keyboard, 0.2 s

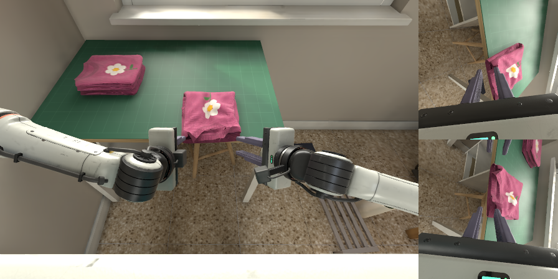R 93 467 303, -40 66 63, 0 -69 72, 30. L -81 465 303, 11 72 69, 0 -69 72, 30. Base. Head 0 55. Camera 1295, 0 82 57, 100 0 0

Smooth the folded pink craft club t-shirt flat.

R> a1 r1 w1 L> d1 r1 w1
